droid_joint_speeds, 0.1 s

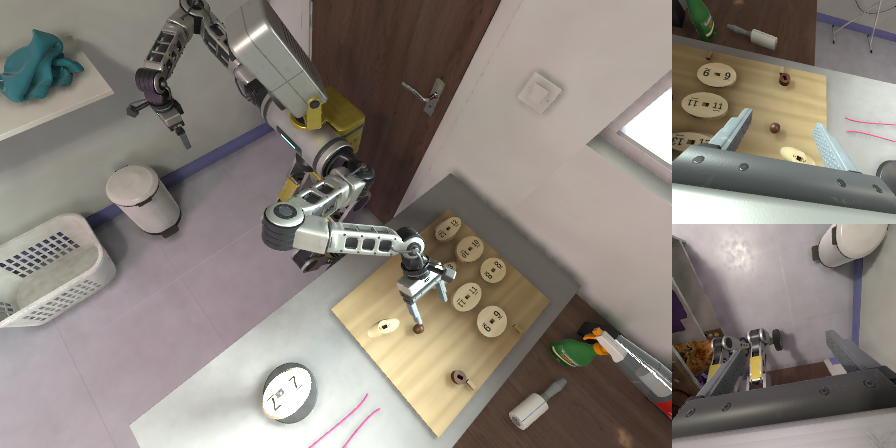R joints -11 112 19 124 -68 84 -142, 327 -332 961, 0 0 -100, 0 -100 0, 110. L joints 113 4 79 136 109 58 -69, 121 602 1002, 4 69 -72, 100 -5 0, 84. Torso joints 327. Base. Camera 477 542 1827, -35 -30 -89, -75 66 8

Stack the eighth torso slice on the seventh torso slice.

[-0.01, 0.00, 0.00, 0.01, -0.01, -0.01, 0.00, 0.00, -0.16, 0.55, 0.22, -0.14, 0.15, -0.57, 0.68, 0.23, 0.004, 0.000, 0.000, 0.00]
